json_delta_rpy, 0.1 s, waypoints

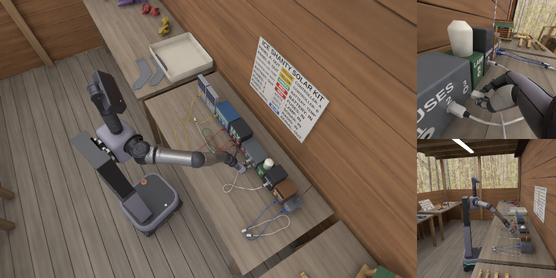R 548 -536 850, 66 -19 -72, -27 -96 0, 3, tips 13 27 105, 16 48 106, 5 38 53, -8 37 46. Base. Camera -130 -813 2340, 38 35 -86, 70 -72 1

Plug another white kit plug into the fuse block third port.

{"arm": {"position": {"x": 1.7, "y": -1.3, "z": 0.6}, "rotation": {"roll": 0.6, "pitch": 2.0, "yaw": -5.7}, "grip": 0.00, "thumb": {"thumb_x": 1.7, "thumb_y": 14.9, "thumb_z": -4.9}, "index": {"index_x": 0.6, "index_y": -14.0, "index_z": -5.3}, "ring": {"ring_x": 0.0, "ring_y": -0.6, "ring_z": 0.3}}, "base": {"forward": 0.1, "left": 0.2, "turn_left": 0.0}}
